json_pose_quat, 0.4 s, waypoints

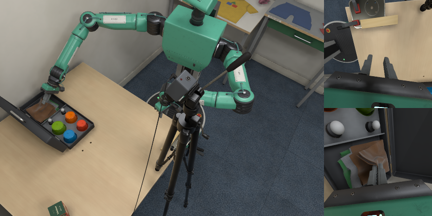R 705 -680 93, 70 -12 -70, 70 -11 71, 3. L 506 38 226, -1 0 -100, 91 -41 -1, 30. Base. Camera 1295 265 1418, -56 -17 -81, -43 90 11
{"right": {"position": [0.705, -0.680, 0.093], "rotation": [0.296, 0.703, 0.599, 0.246], "gripper": 0.003}, "left": {"position": [0.506, 0.038, 0.226], "rotation": [0.003, -0.841, -0.541, 0.004], "gripper": 0.030}, "base": [0.000, 0.000, 0.000]}

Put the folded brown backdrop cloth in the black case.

{"right": {"position": [0.702, -0.674, 0.078], "rotation": [0.308, 0.698, 0.592, 0.259], "gripper": 0.000}, "left": {"rotation": [0.001, -0.839, -0.544, 0.003]}}
